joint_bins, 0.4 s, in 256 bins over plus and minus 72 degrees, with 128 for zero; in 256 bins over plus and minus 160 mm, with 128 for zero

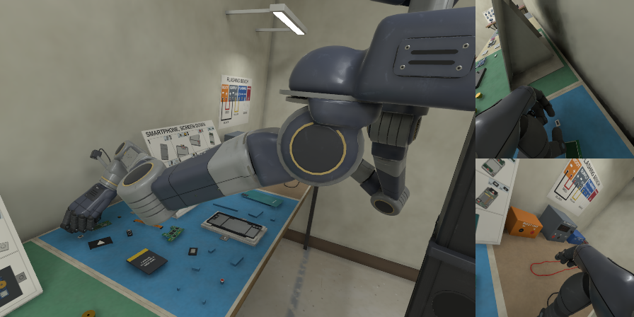R joints 87 34 -82 120 4 -74 41, 482 -360 120, 32 -12 -94, 82 -46 33, 96, tips 15 -12 123, 21 106 124, 4 106 125, -13 107 122, -28 104 102. L joints 21 65 -67 40 19 -95 128, 639 359 21, 23 7 -97, 31 -95 0, 10, tips 18 -29 107, 18 -64 108, 6 -44 74, -10 -40 66, -21 -39 60. Torso joints 568. Base. Camera -63 541 434, 64 -72 -28, -73 -68 8

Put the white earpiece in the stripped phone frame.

128 128 128 128 128 128 128 255 128 128 128 128 128 128 128 128 128 128 128 128 128 128 128 128 125 128 122 126 134 130 26 128 128 128 128 128 128 128 128 128 128 128 128 128 128 128 128 128 128 128
